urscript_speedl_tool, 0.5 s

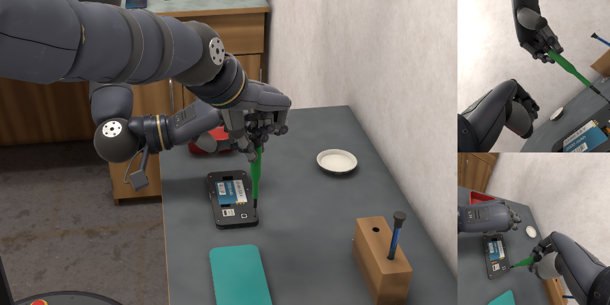R 34 472 713, 12 99 -2, 63 -6 77, 0, tips 12 38 124, 17 62 125, 7 45 63, -10 43 56, -22 42 51. L 37 527 832, 85 49 20, -51 86 5, 0, tips 21 -44 81, 17 -48 124, 6 -44 74, -10 -40 66, -23 -38 60. Base. Camera 1489, 0 56 83, 100 1 0

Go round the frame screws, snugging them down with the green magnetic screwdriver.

speedl(in_tool([-0.002, 0.005, -0.008, 0.00, 0.00, 0.00]), a=5) # right
rq_move(255) # right
set_thumb([0.000, 0.000, 0.000]) # right
set_index([0.000, 0.000, 0.000]) # right
set_middle([0.000, 0.000, 0.000]) # right
set_ring([0.000, 0.000, 0.000]) # right
set_little([0.000, 0.000, 0.000]) # right
speedl(in_tool([0.000, 0.000, 0.000, 0.00, 0.00, 0.00]), a=5) # left
rq_move(255) # left
set_thumb([0.000, 0.000, 0.000]) # left
set_index([0.000, 0.000, 0.000]) # left
set_middle([0.000, 0.000, 0.000]) # left
set_ring([0.000, 0.000, 0.000]) # left
set_little([0.000, 0.000, 0.000]) # left
set_base([0.000, 0.000, 0.000])
